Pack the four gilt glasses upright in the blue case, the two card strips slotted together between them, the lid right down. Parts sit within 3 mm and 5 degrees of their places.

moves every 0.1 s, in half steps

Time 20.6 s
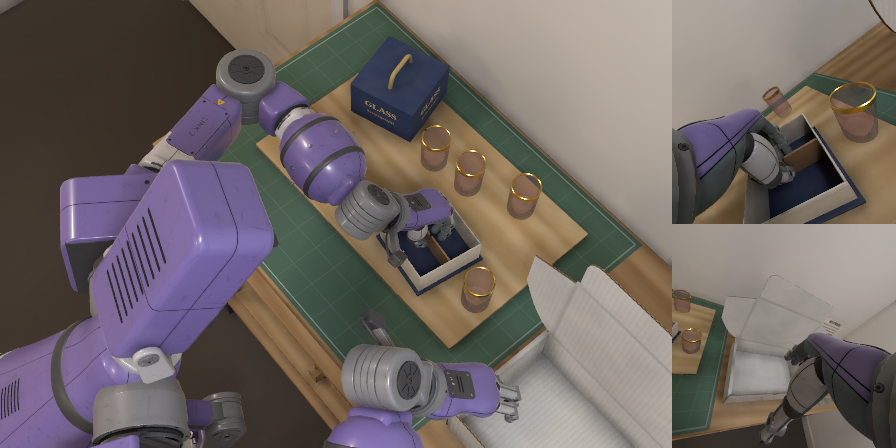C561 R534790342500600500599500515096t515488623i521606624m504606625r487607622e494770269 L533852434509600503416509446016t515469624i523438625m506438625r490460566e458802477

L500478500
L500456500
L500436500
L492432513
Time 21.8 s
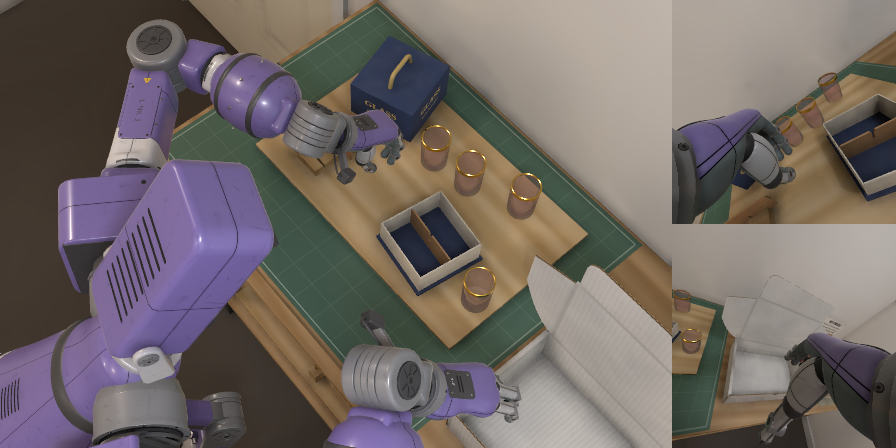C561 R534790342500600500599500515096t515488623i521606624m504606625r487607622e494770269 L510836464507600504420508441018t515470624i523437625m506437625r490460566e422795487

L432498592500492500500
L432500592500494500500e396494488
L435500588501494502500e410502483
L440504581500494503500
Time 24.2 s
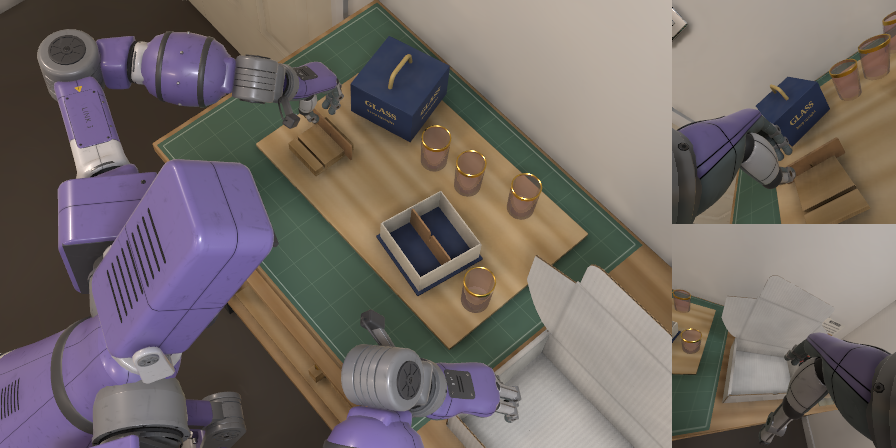C561 R534790342500600500599500515096t515488623i521606624m504606625r487607622e494770269 L487847495505600504425507434018t515470624i523437625m506437625r490460566e390793481

L500532500
L500520500
L500510500
hold
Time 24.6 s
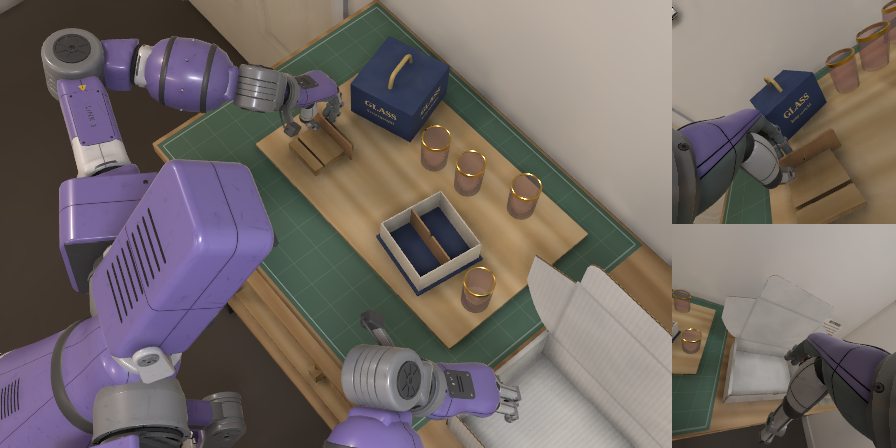C561 R534790342500600500599500515096t515488623i521606624m504606625r487607622e494770269 L487852495505600504425507434018t515470624i523437625m506437625r490460566e391793481

L500500500
hold
hold
hold
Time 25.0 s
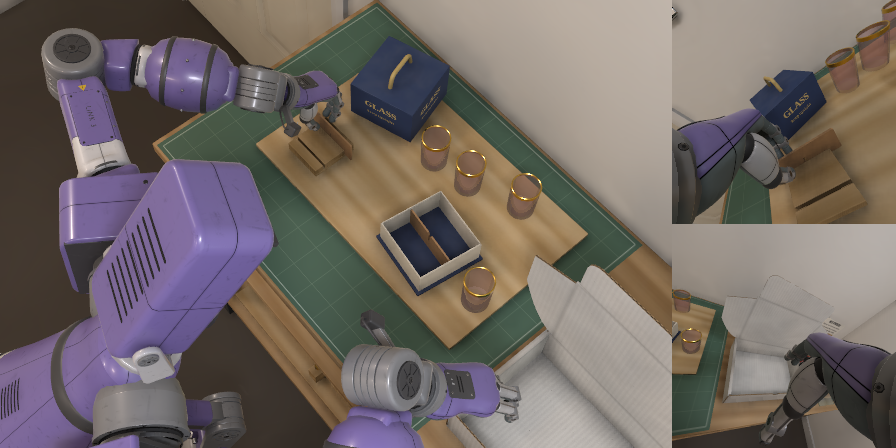C561 R534790342500600500599500515096t515488623i521606624m504606625r487607622e494770269 L487852495505600505425507434018t515470624i523437625m506437625r490460566e391793481

hold
hold
Lt500499500i500502500m500501500
Lt500495500i500505500m500504500
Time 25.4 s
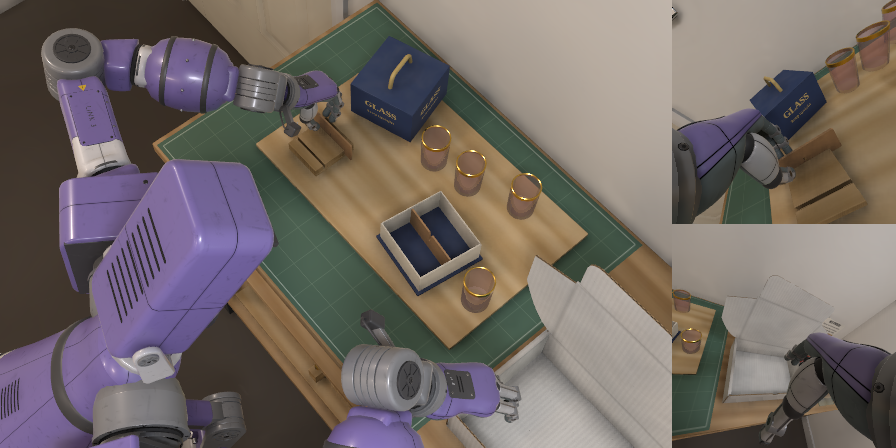C561 R534790342500600500599500515096t515488623i521606624m504606625r487607622e494770269 L487852495505600505425507434017t515469624i523437625m506437625r490460566e391793481

Li500505500
Lt500496500i500506500m500504500
Lt500496500i500506500m500504500
Lt500496500i500506500m500504500
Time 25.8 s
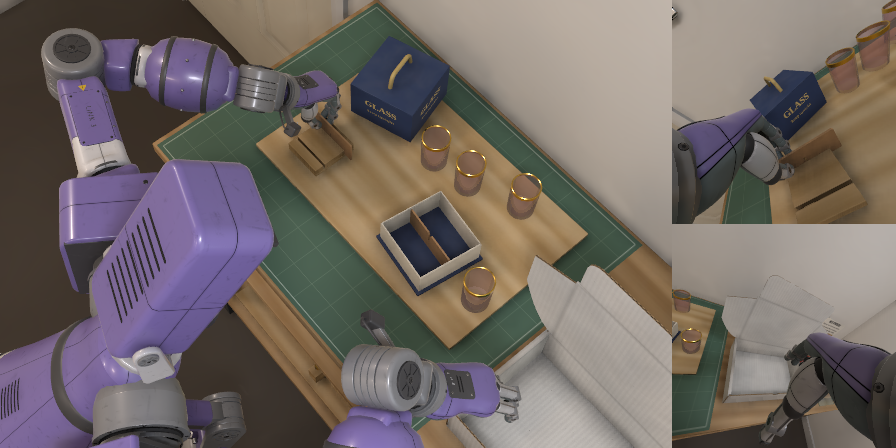C561 R534790342500600500599500515096t515488623i521606624m504606625r487607622e494770269 L487852495505600505425507434006t515464624i524444626m506442625r490460566e391793481

Lt500496500i500506499m500504500
Lt500496500m500504500
Lt500501500i500501500m500505500
Lt501495498i499503499m500501499r500500499
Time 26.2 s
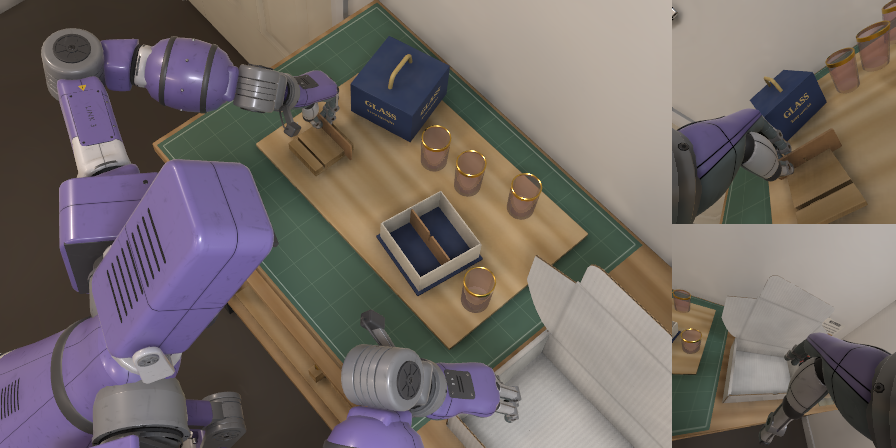C561 R534790342500600500599500515096t515488623i521606624m504606625r487607622e494770269 L487852495505600505425507434001t515463625i524447626m506447626r490460566e391793481

Lt502488496i498506498m499503498r500500497
Lt502481493i498509496m499505496
Lr500500497
L500488500m500507497r500500497
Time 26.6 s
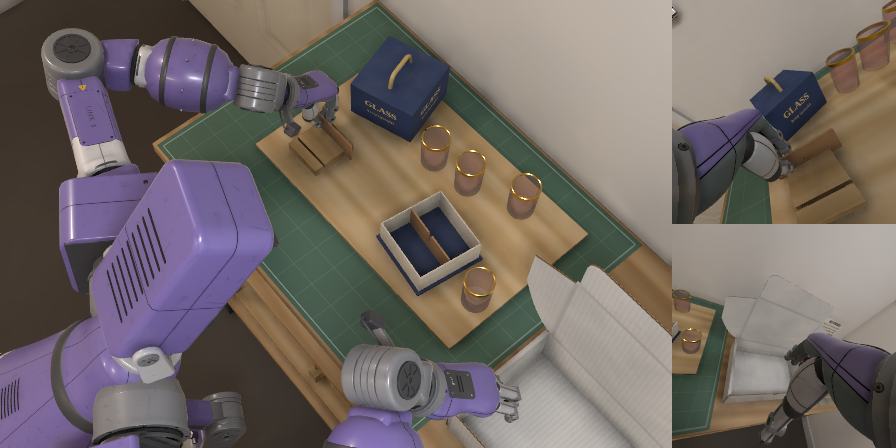C561 R534790342500600500599500515096t515488623i521606624m504606625r487607622e494770269 L487852495505600505425507434000t515461624i524448625m506447624r490460563e391793481

L502472499500502500500r500500497
L509452491500508500500r500500497e497504500
L516440481500514500500e506504501
L529446468500524500500i497509497r500499497e516502506
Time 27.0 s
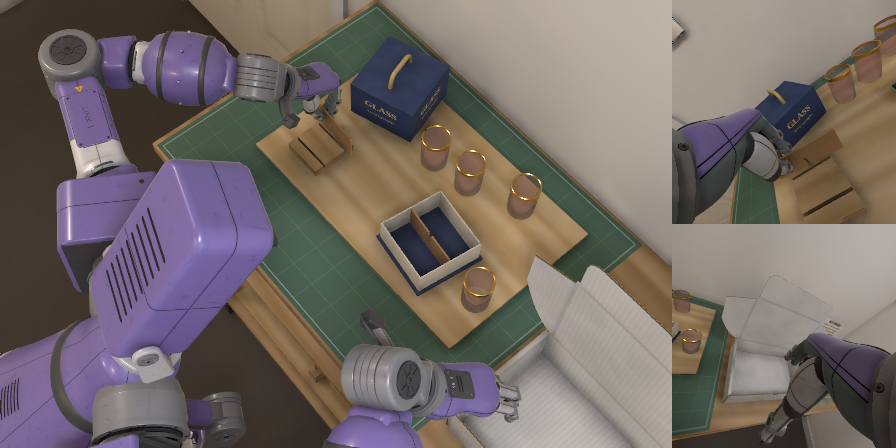C561 R534790342500600500599500515096t515488623i521606624m504606625r487607622e494770269 L489843493506600504422507438000t515461624i525448625m507447625r490460560e391793481

L539460455500534500500e529502509
L546472448500540500500e532500511
L548486447500540500500r500499498e538502512
L549490444500540500500
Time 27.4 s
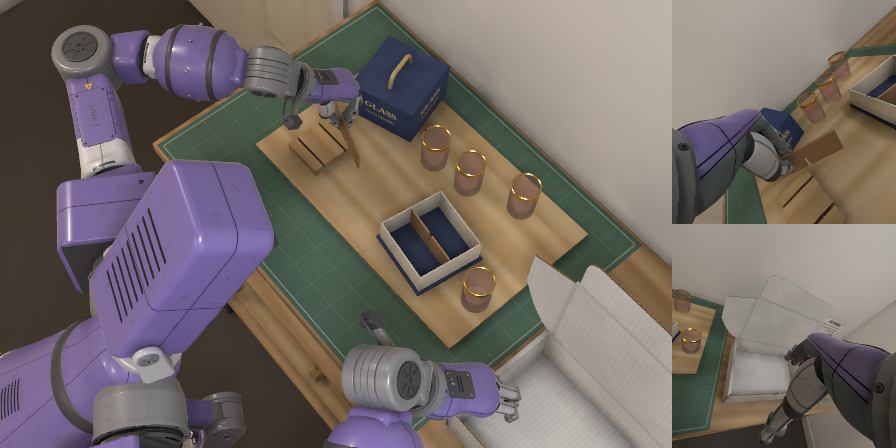C561 R534791342500600500599500515096t515488623i521606624m504606625r487607622e494770269 L498837483506600503408507461000t515461624i524449626m507447625r490458557e397793484

L550490443500540500500
L549492444500540500500
L551492444499540498500
L550492445499540498500
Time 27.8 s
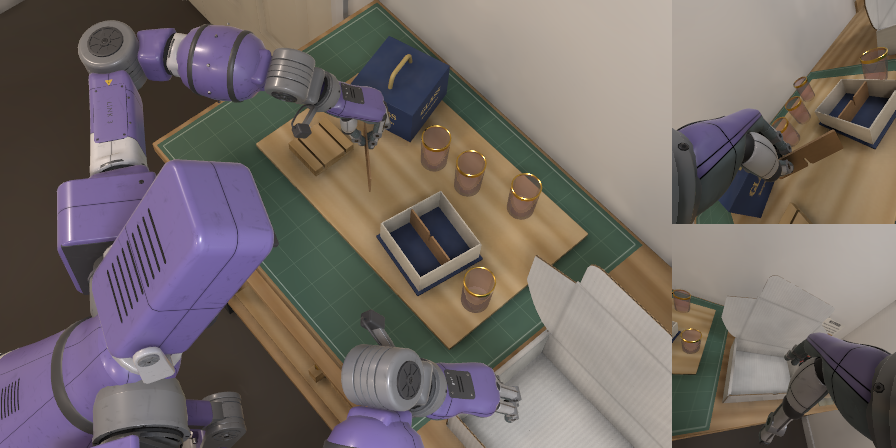C561 R534790342500600500599500515096t515488623i521606624m504606625r487607622e494770269 L508835471507600501401507489000t515461624i524449626m507447625r490458556e408794486

L550494443500540500500
L549494444500540500500
L550492445499540498500
L550492445499540498500
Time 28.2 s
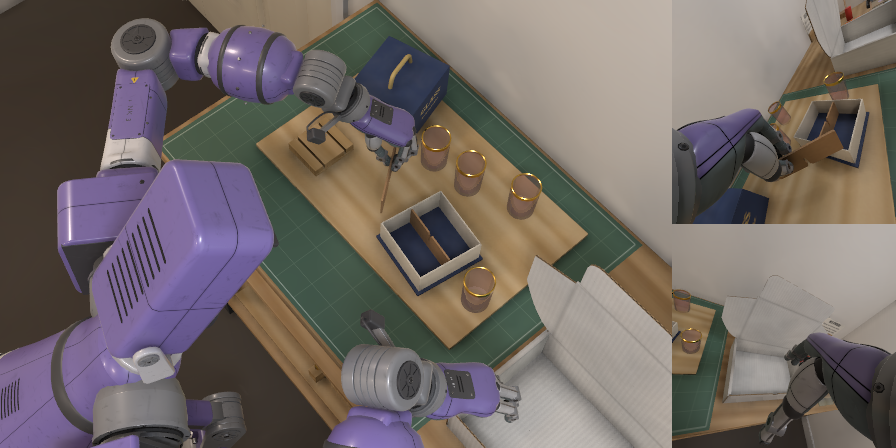C561 R534790342500600500599500515096t515488623i521606624m504606625r487607622e494770269 L519834459507600499402507518000t515461624i524449626m507447625r490458556e421795487

L549492444500538500500
L550492443500540500500e573496493
L549492444500540500500
L550496445500540500500
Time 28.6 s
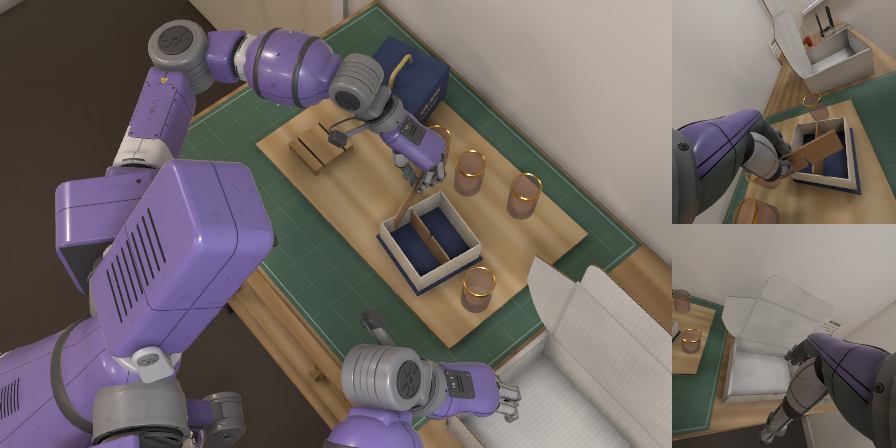C561 R534790342500600500599500515096t515488623i521606624m504606625r487607622e494770269 L529832448506600497411507546000t515461624i524449626m507447625r490458556e436794485

L548504447500538500500
L539516458499532498500
L525526473499522498500
L511528488500512500500
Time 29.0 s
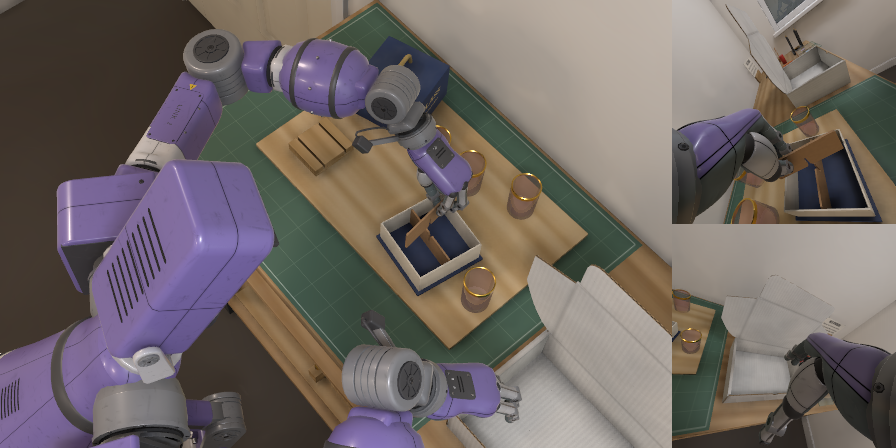C561 R534790342500600500599500515096t515488623i521606624m504606625r487607622e494770269 L537835439506600495424507565000t515461624i524449626m507447625r490458556e448796482

L504520495
L500512500
hold
hold
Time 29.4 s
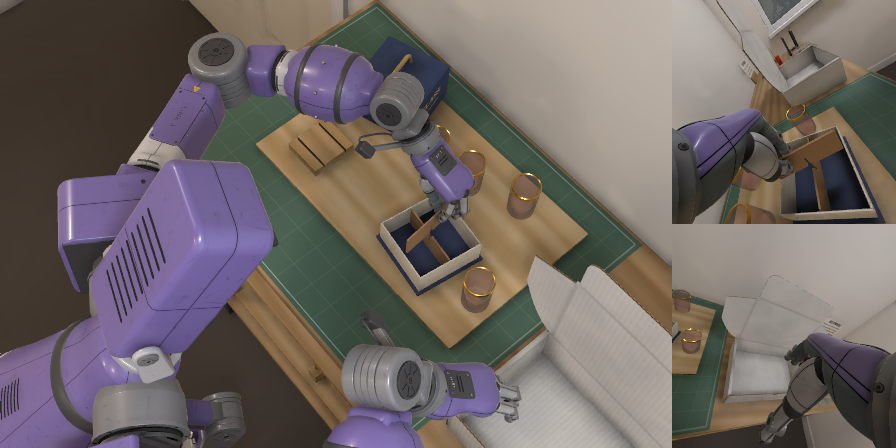C561 R534790342500600500599500515096t515488623i521606624m504606625r487607622e494770269 L538838438505600495425507566000t515461624i524449626m507447625r490458556e449797482

hold
L500502503497496500500
L500504503493492500500
L500512503
L500520500497500500500
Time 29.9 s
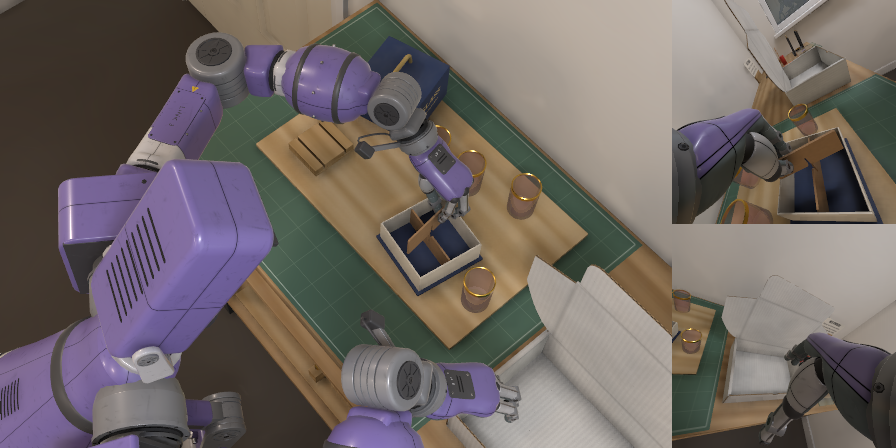C561 R534790342500600500599500515096t515488623i521606624m504606625r487607622e494770269 L538839438506600492423509563000t515461624i524449626m507447625r490458556e448798482

L503522498500514500500
L507516495500528500500
L507514493500538500500
L504518492499536498500e530510486
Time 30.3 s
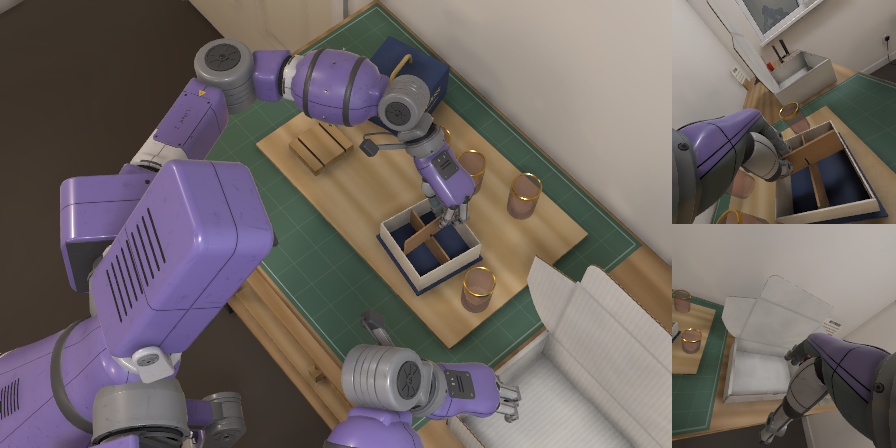C561 R534790342500600500599500515096t515488623i521606624m504606625r487607622e494770269 L538843438504600491435509575000t515461624i524449626m507447625r490458556e452801480

L504528495500524500500e522508489
L502538499e507510495
L500538500e503510498
L498530501
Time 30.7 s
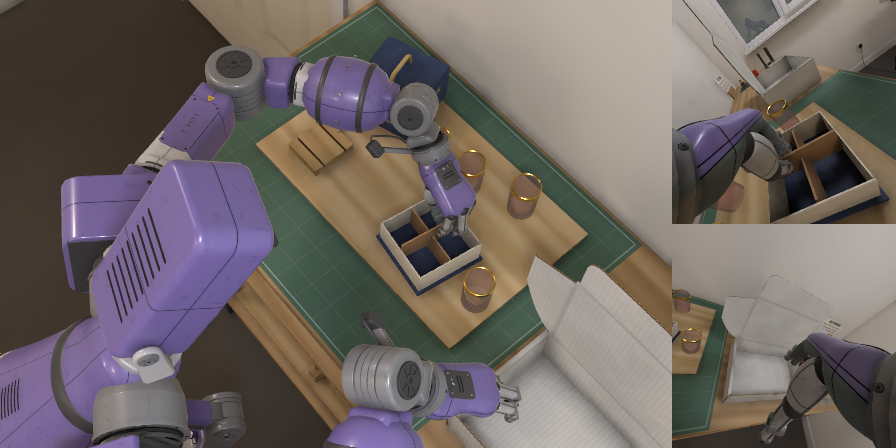C561 R534790342500600500599500515096t515488623i521606624m504606625r487607622e494770269 L539850437503600491443509582000t515461624i524449626m507447625r490458556e454803479

L500518500
L500510500
L500506500
hold
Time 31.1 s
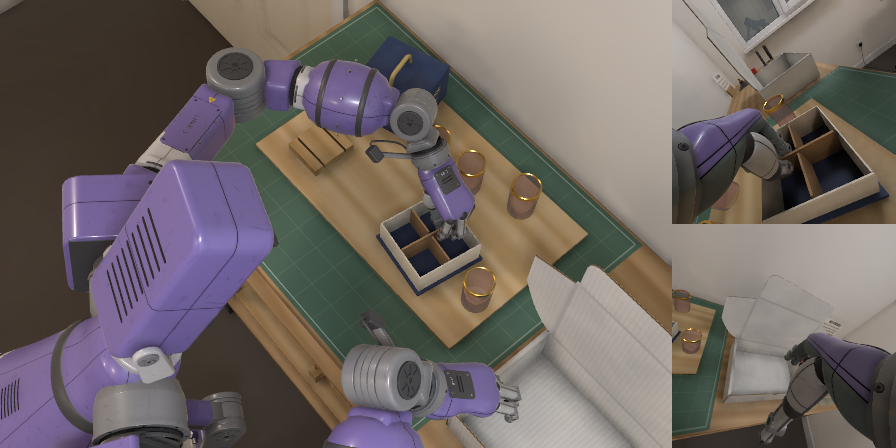C561 R534790342500600500599500515096t515488623i521606624m504606625r487607622e494770269 L539852437503600491443509582000t515461624i524449626m507447625r490458556e454803479

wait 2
Lt502488496i498507497m499505497r500499500
L500502500t501496499i499502499m500502499
Lt500501500i500499500m500499500r500501500
L500498500t500501500i500499500m500499500r500501500
L500488500t500502500i500498500m500498500
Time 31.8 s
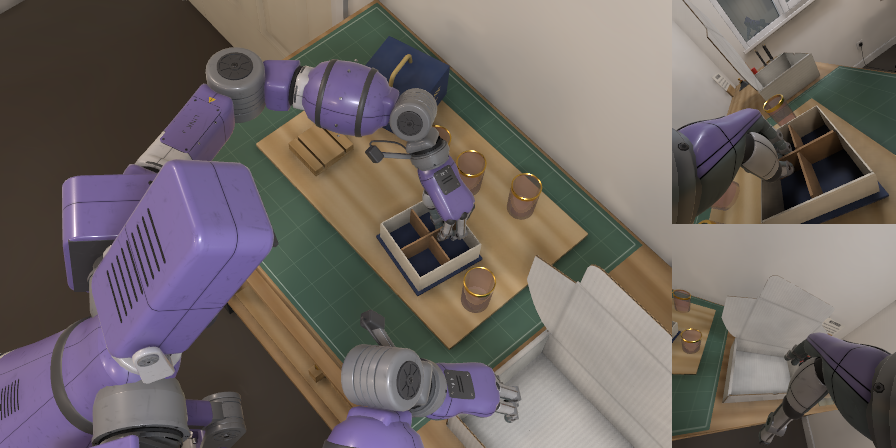C561 R534790342500600500599500515096t515488623i521606624m504606625r487607622e494770269 L539852437503600491443509582001t515463624i524447626m507446625r490458556e454803479

L501472502t500499500i499500500m500500499
L503448500t500502500i500497500m500497500
L506432501500498500500t500508500i500489500m500492500r500501504
L519436506500488500500t500514500i500484501m500486501r500501505
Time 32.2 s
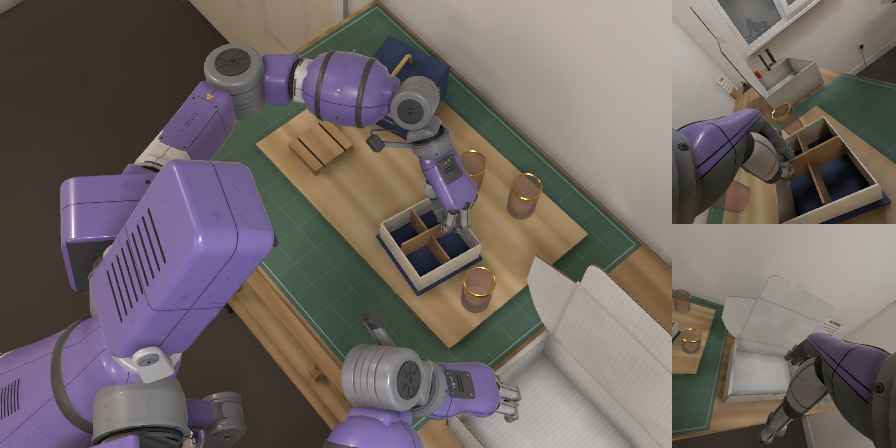C561 R534790342500600500599500515096t515488623i521606624m504606625r487607622e494770269 L539843437503600491443509581008t515465625i524443626m506442625r490458557e455801479

L535450515501476502500t500517500i500483500m500483501r500502506
L545464519502466503500t500518500i500482499m500482500r500501506
L552472522502464503500t500517500i500483499m500483500r500500505
L556480524504462502500t500511500e530480484
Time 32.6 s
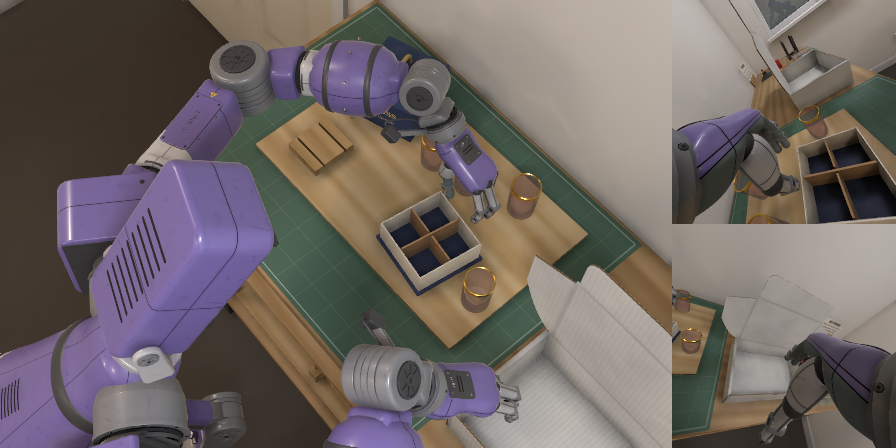C561 R534790342500600500599500515096t515488623i521606624m504606625r487607622e494770269 L548834441503600493427507568052t515487625i524420625m507420625r490460565e459797477

L558486523504462502500e529480482
L559490525504462502500e534482479
L556492524504464502500e533486477
L559490525504462502500e535484473
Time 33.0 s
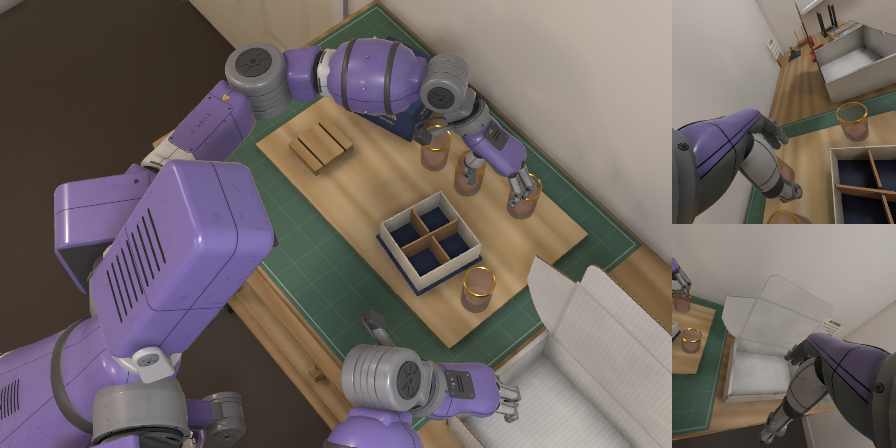C561 R534790342500600500599500515096t515488623i521606624m504606625r487607622e494770269 L560832446502600496411504546063t515492625i524415625m507414625r490460566e466793472

L559494525504462502500e537484469
L559500525504462502500
L553508524504464502500
L539522517504472502500
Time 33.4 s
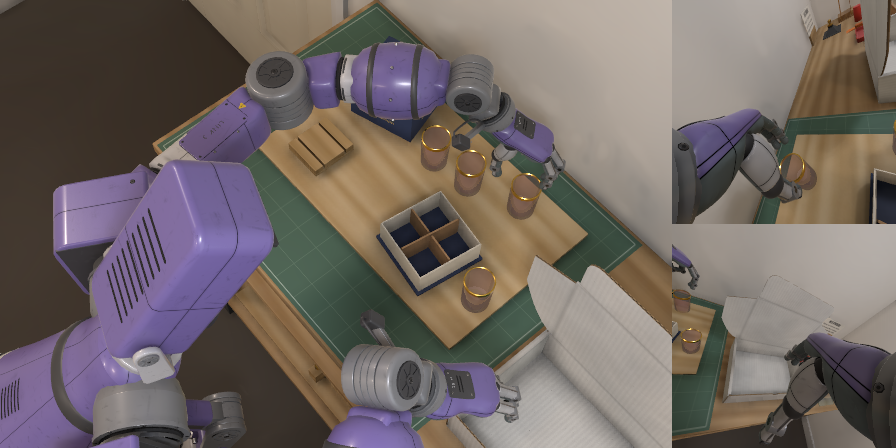C561 R534790342500600500599500515096t515488623i521606624m504606625r487607622e494770269 L571832452501600498402501520063t515492625i524415625m507414625r490460566e474791465

L521530509503482500500
L508528504502490499500
L503520500
hold
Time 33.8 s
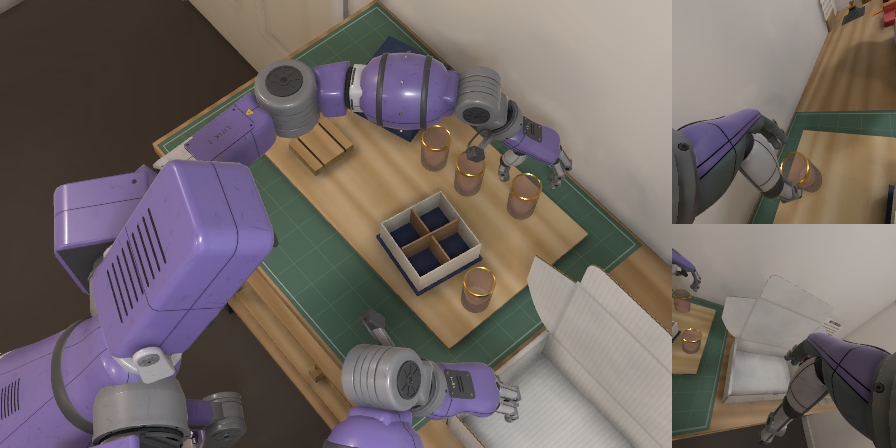C561 R534790342500600500599500515096t515488623i521606624m504606625r487607622e494770269 L574837453501600500401501511063t515492625i524415625m507414625r490460566e476792464

hold
hold
L500510500501500502500
L499522498
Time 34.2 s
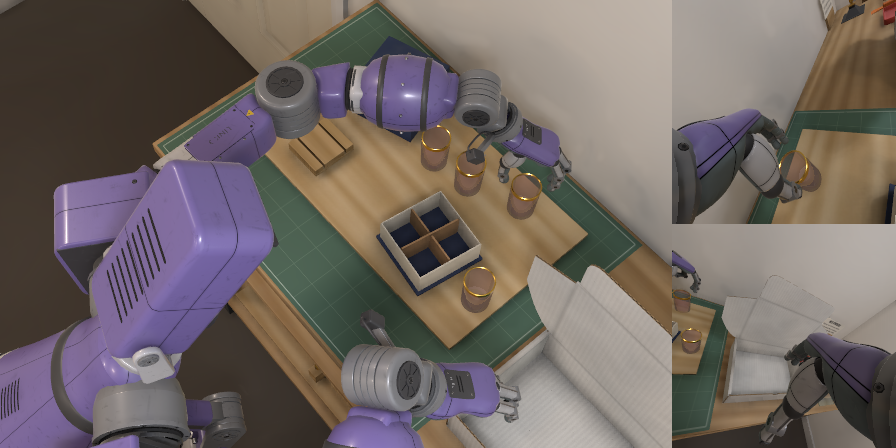C561 R534790342500600500599500515096t515488623i521606624m504606625r487607622e494770269 L574838453500600500401500511063t515492625i524415625m507414625r490460566e476793463

L499534498
L500536500
L501530502
L500518500
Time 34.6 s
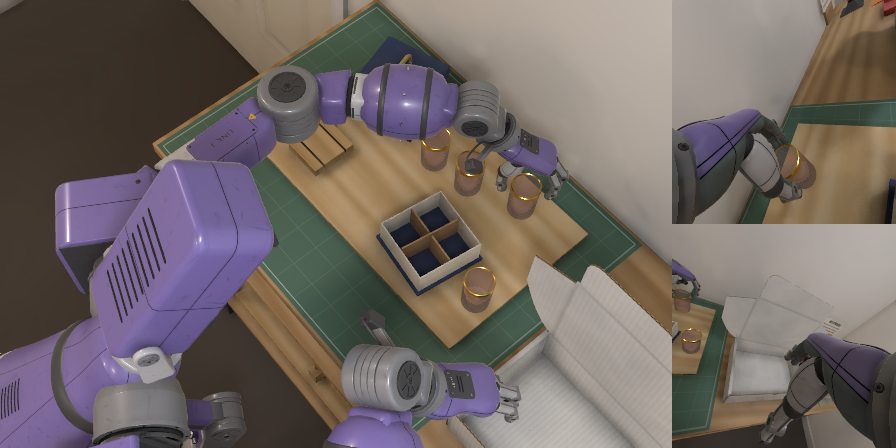C561 R534790342500600500599500515096t515488623i521606624m504606625r487607622e494770269 L574845453500600500401500511063t515492625i524415625m507414625r490460566e477796463

L500508500
hold
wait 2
Lt500494500i500506500m500506500
Lt500489500i500511500m500511500
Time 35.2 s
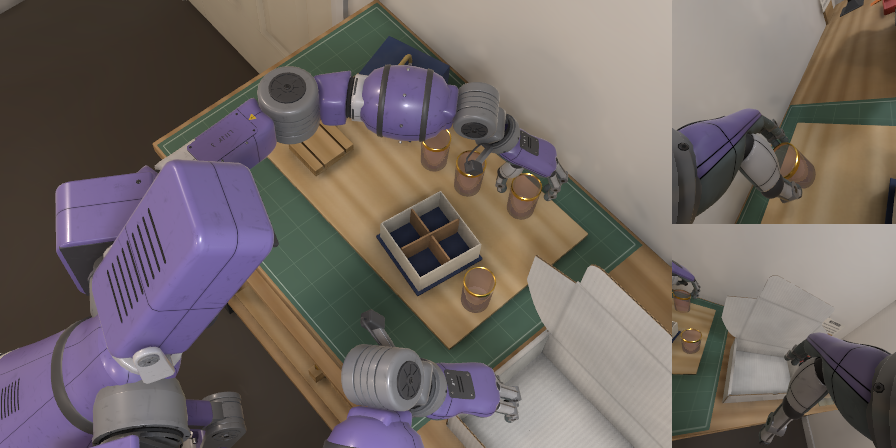C561 R534790342500600500599500515096t515488623i521606624m504606625r487607622e494770269 L574846453500600500401500511060t515491625i524416625m507416626r490460566e476797463

Lt500497500i500501500m500501500
Lt501492499i499503500m500503499r500500498
Lt500501500i500504500m500505500r500500501
Lt500498500i500504500m500504500r500500501
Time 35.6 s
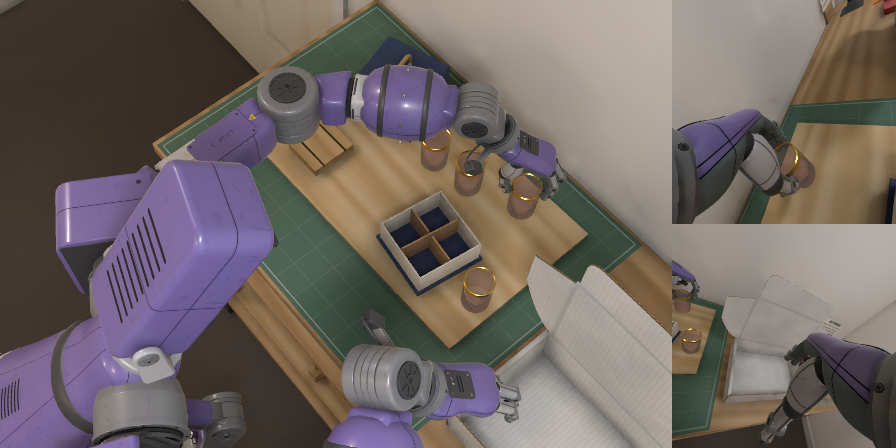C561 R534790342500600500599500515096t515488623i521606624m504606625r487607622e494770269 L574846453500600500401500511047t515484624i524422626m507422625r490460565e476797463

Lt500494499i500504499m500503499r500500499
Lt501488498m500503498r500500497
L499492498m500503499
L499476498t501489498i499506499m500506499r500500497
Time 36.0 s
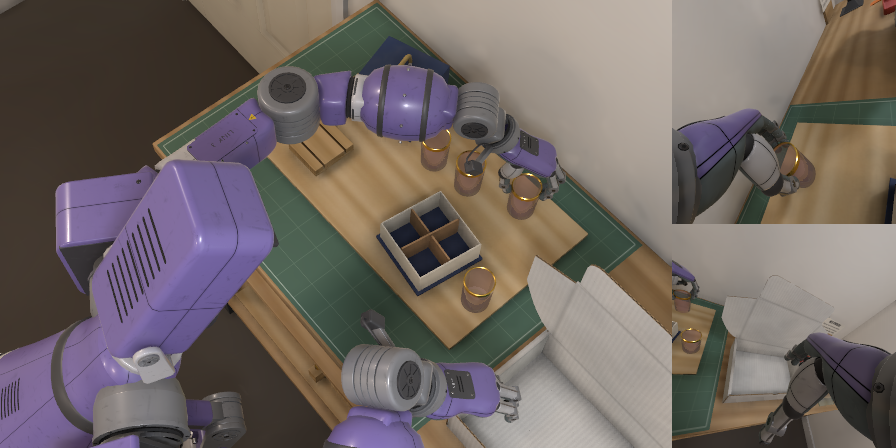C561 R534790342500600500599500515096t515488623i521606624m504606625r487607622e494770269 L574845453500600500401500511045t515483624i524423625m507423625r490460563e476796463

L487454492t501490499i499507500r500500497e492472510
L469436480m500507499
L446432465r500500497
L424442451
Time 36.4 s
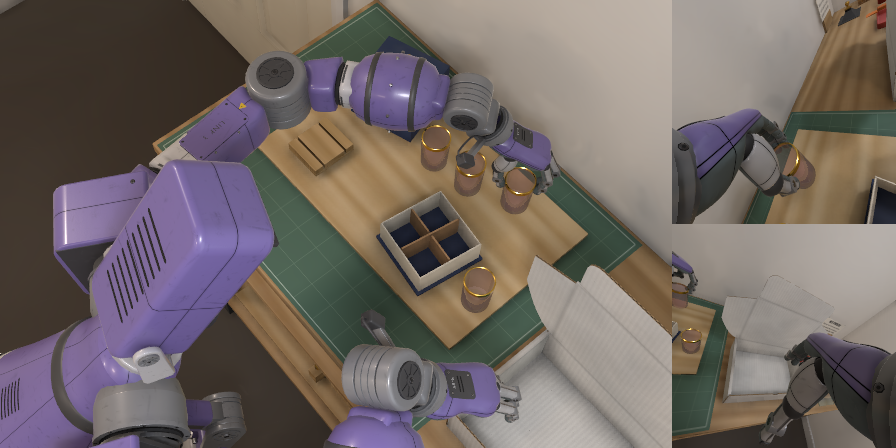C561 R534790342500600500599500515096t515488623i521606624m504606625r487607622e494770269 L568834449500600500401500511045t515483624i524424626m507424625r490459560e472790468

L410454441
L406466439t500488498r500499498e446480538
L407474438e454484528
L405478438e456484524
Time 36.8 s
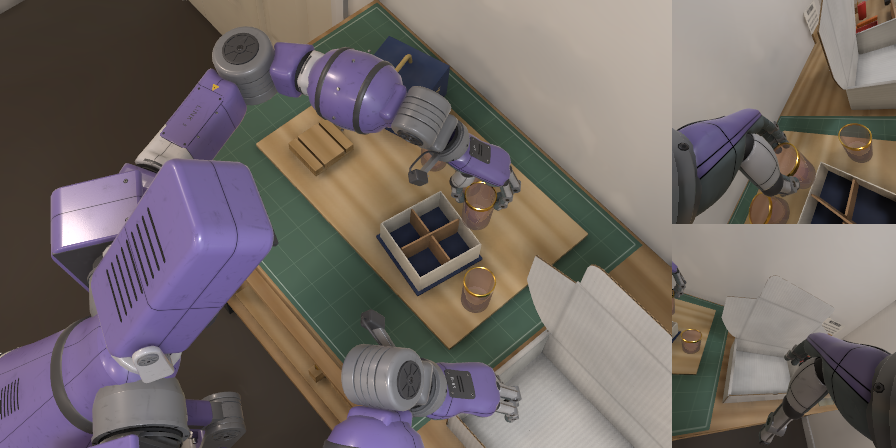C561 R534790342500600500599500515096t515488623i521606624m504606625r487607622e494770269 L549826436501600501401501511044t515483624i524424626m507424625r490459557e460786476

L413486442r500499499
L422490448
L440502459
L459518473
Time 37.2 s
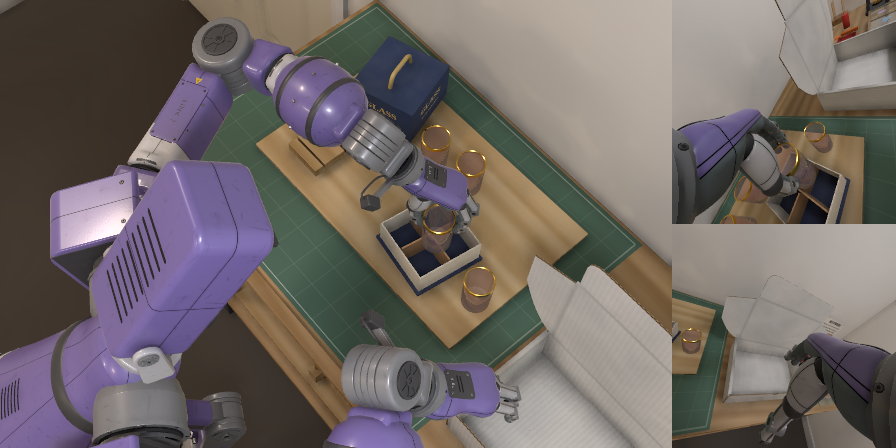C561 R534790342500600500599500515096t515488623i521606624m504606625r487607622e494770269 L533824425501600500401501511044t515483624i524424626m507424625r490458556e453785479

L478526486
L491524494
L499514498
hold
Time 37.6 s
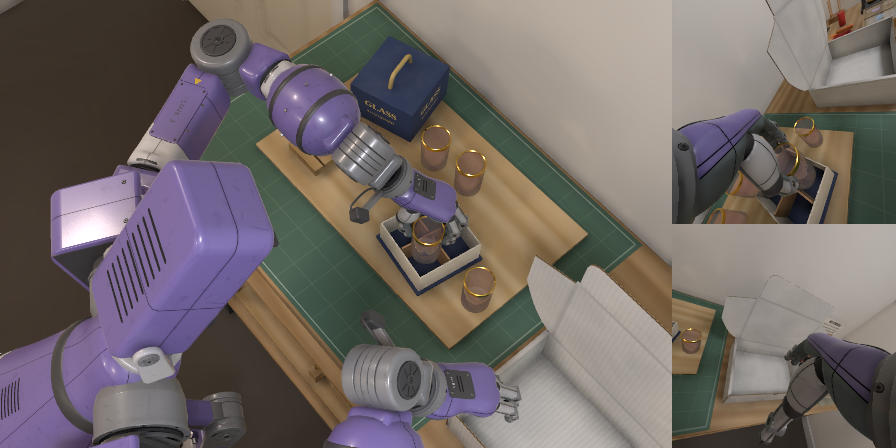C561 R534790342500600500599500515096t515488623i521606624m504606625r487607622e494770269 L530829423500600500401500511044t515483624i524424626m507424625r490458556e453787480

L500502500
hold
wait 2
L500504500
L500512500499500498500
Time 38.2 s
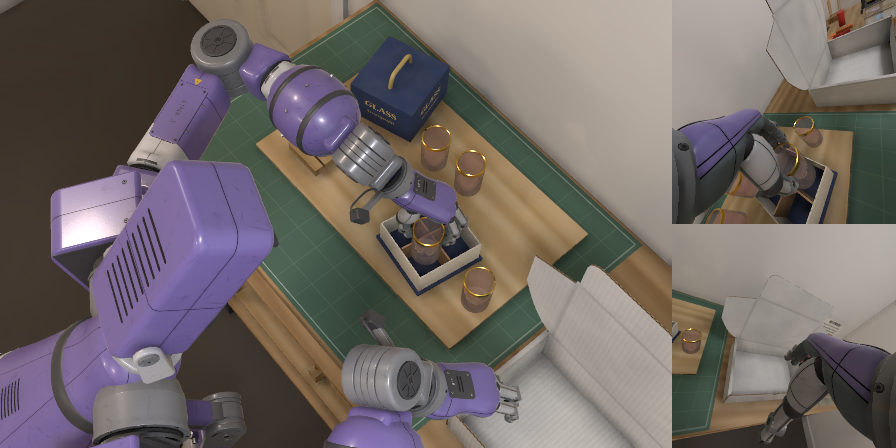C561 R534790342500600500599500515096t515488623i521606624m504606625r487607622e494770269 L530829423500600500401500511044t515483624i524424626m507424625r490458556e453787480

L500528500
L498540501
L500550500e496514505
L500550500e498512501
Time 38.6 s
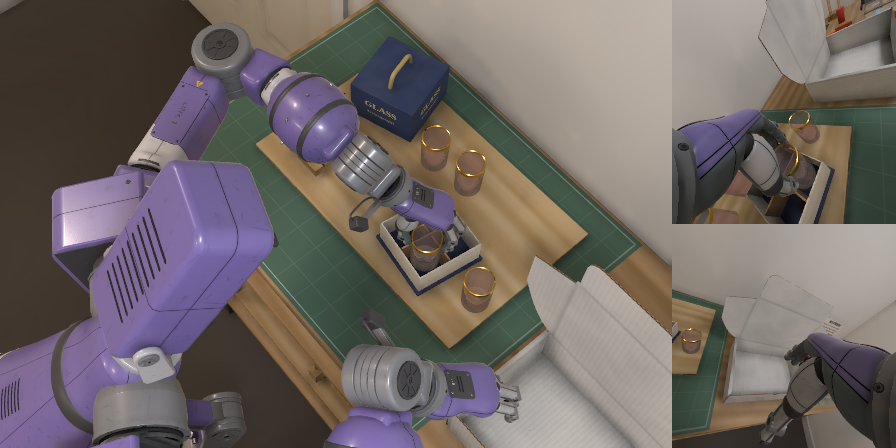C561 R534790342500600500599500515096t515488623i521606624m504606625r487607622e494770269 L530837423501600500401501511044t515483624i524424626m507424625r490458556e452790480

L500542500
L500528500t502488499r499499499
L500520500
L500508500
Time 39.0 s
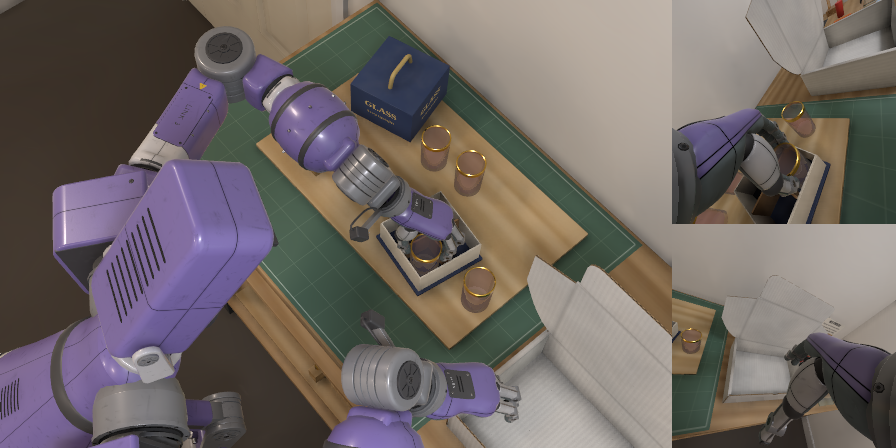C561 R534790342500600500599500515096t515488623i521606624m504606625r487607622e494770269 L530844424501600500401501511044t515483625i524424626m507424625r489457556e452792480

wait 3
L500504500t500491499i500504499m500504499
Lt500497500i500501500m500501500
Lt500501500i500499500m500499500
L500502500t500501500i500499500m500499500
Lt500502500i500498500m500498500
L500498500t500502500i500498500m500498500
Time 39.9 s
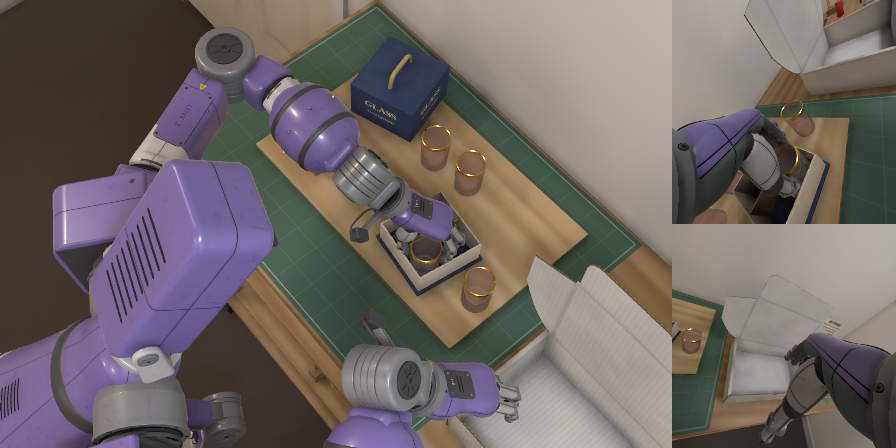C561 R534790342500600500599500515096t515488623i521606624m504606625r487607622e494770269 L530844424501600500401501511048t515485625i524422626m507422625r489457556e452793480

L500482500t500505500i500495500m500495500r500501502
L502464499t500502500i500498500m500498500r500501505
L509442491499494498500t500505500i500495500m500495500
L523430484500486500500r501501505
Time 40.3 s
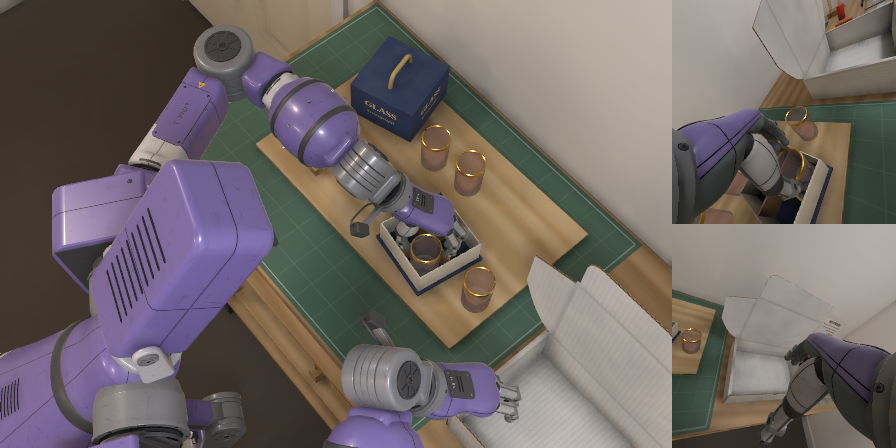C561 R534790342500600500599500515096t515488623i521606624m504606625r487607622e494770269 L531838423501600499401501510056t515489625i524418626m507418625r489458560e453790480

Re499500498 L549446465501476502500r501501505e567464460
L574468448501468502500
L581492441502466499500r500501503
L571508448502468499500
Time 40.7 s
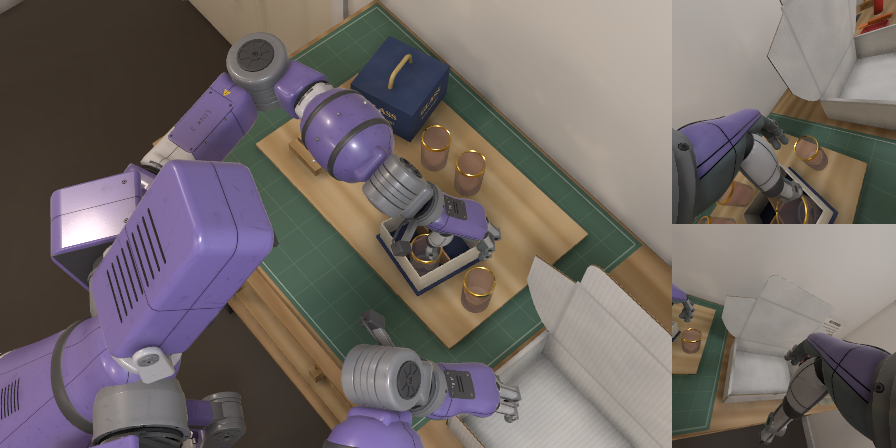C561 R534790342500600500599500515096t515488623i521606624m504606625r487607622e494770269 L544830414500600500401500490062t515492625i524415626m507415625r490459565e469785469

L551526464500476500500
L529536479500482500500r500500501
L513534491
L503522498
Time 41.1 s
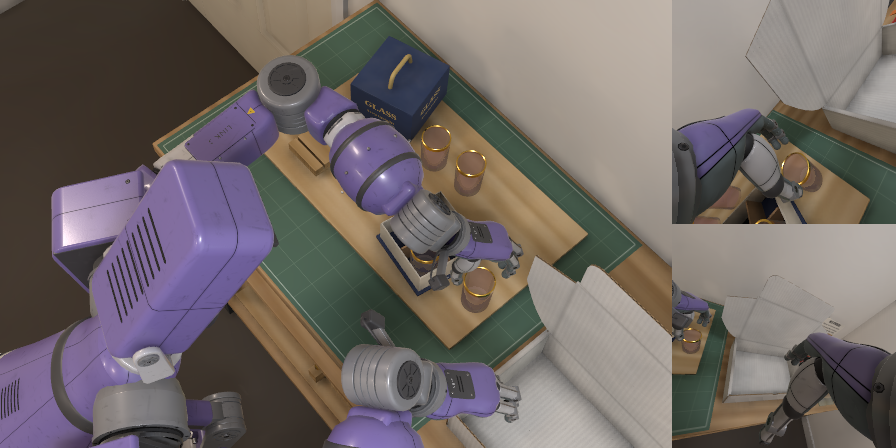C561 R534790342500600500599500515096t515488623i521606624m504606625r487607622e494770269 L551836408500600500403500476062t515492625i524415626m507415625r490460566e478787461

hold
L498504501
L500500500
hold
hold
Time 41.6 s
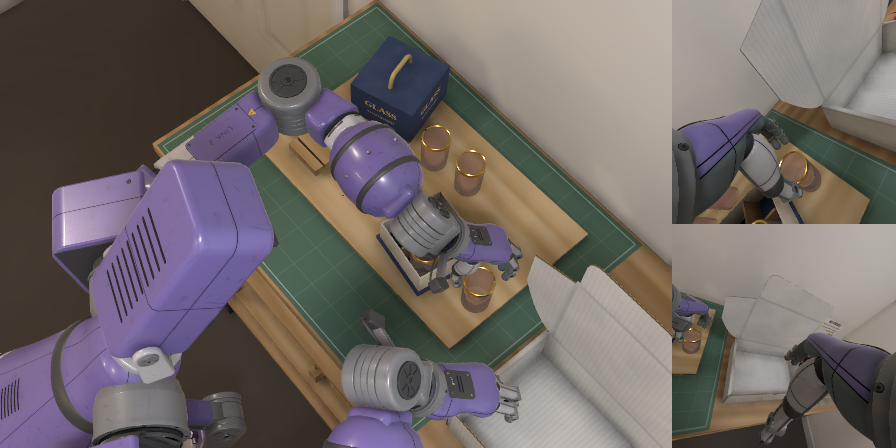C561 R534790342500600500599500515096t515488623i521606624m504606625r487607622e494770269 L551837409500600500403500476062t515492625i524415626m507415625r490460566e478788461

L500510500
L498520501e500502500
L498532501
L501534502499500498500
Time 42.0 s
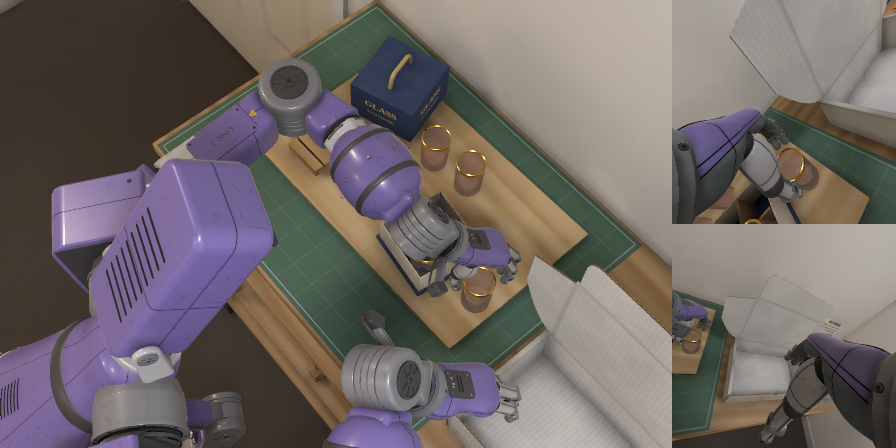C561 R534790342500600500599500515096t515488623i521606624m504606625r487607622e494769269 L551842409500600500403500477062t515492625i524415626m507415625r490460566e478789461

L500532500
L500518500
L500508500
hold
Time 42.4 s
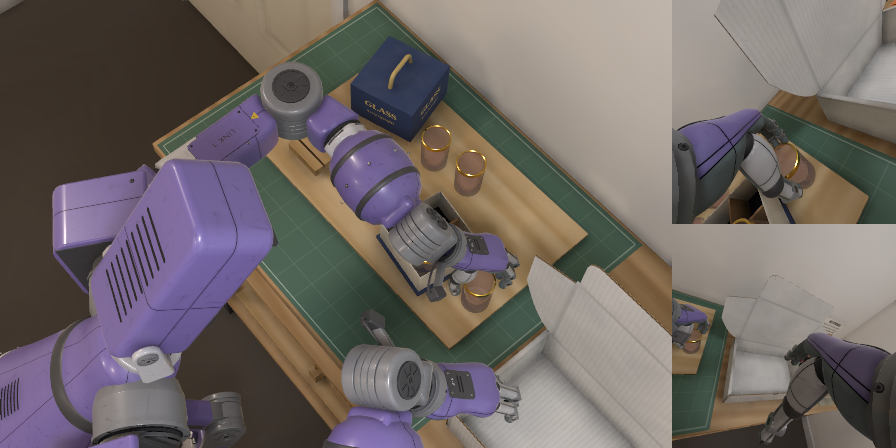C561 R534790342500600500599500515096t515488623i521606624m504606625r487607622e494770269 L551846409501600500403501476062t515492625i524415626m507415625r490459566e478791461

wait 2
Lt500496500i500505500m500506500
Lt500490500i500510500m500511500
Lt500489500i500510500m500507500
Lt500497500i500505500m500505500
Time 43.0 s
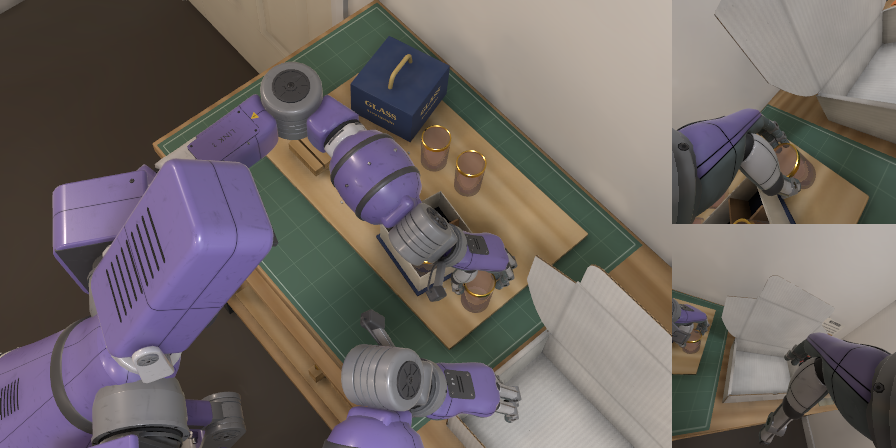C561 R534790342500600500599500515096t515488623i521606624m504606625r487607622e494770269 L551846409501600500403501476047t515485625i524423626m507423626r490460566e478791461

Li500501500m500502500
Lt500496499i499503499m499504499r500500499
Lt500490498i499504499m499505498r500500497
Lt500488498i499505499
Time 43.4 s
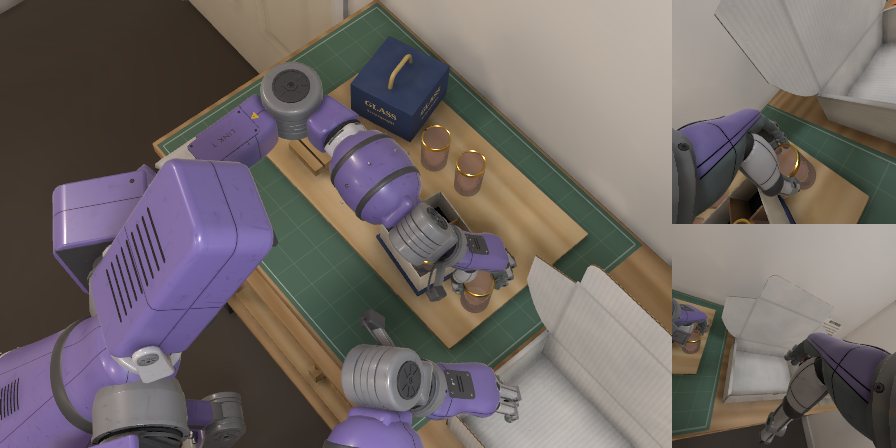C561 R534790342500600500599500515096t515488623i521606624m504606625r487607622e494770269 L551846409501600500403501476045t515485624i523424625m506425625r490459565e478791461

L500492500t500487498i500506499m500506498r500500497
L500480500t501488499m500506499r500500497
L500458500
L500436500r500500497
